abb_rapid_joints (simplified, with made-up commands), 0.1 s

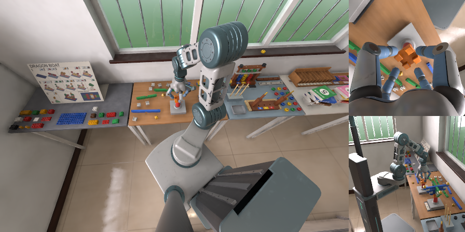R joints 70 -59 4 135 -1 40 -75, 386 -203 891, 1 1 -100, 42 91 1, 63, tips 0 -41 156, 41 0 157, 0 41 157, -41 0 157. Torso joints 575. Base. Head -36 61. Camera -8 124 1529, 39 -29 -88, -59 -80 0
MoveAbsJ [69.6,-59.1,4.3,134.8,-0.6,40.4,-75.4], v10, fine, tool0;
g_MoveTo 62.6;
Set_thumb [0.0,-40.9,156.3];
Set_index [40.7,0.0,156.8];
Set_middle [0.0,40.8,156.6];
Set_ring [-40.9,0.0,156.8];
Set_torso [575.4];
Set_base [0.0,0.0,0.0];
Set_head [-36.5,61.1];

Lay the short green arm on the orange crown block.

MoveAbsJ [69.9,-56.3,3.3,129.1,-0.8,47.2,-78.2], v300, fine, tool0;
g_MoveTo 65.7;
Set_thumb [0.0,-41.5,156.3];
Set_index [42.7,0.0,157.7];
Set_middle [0.0,42.1,156.6];
Set_ring [-42.9,0.0,156.8];
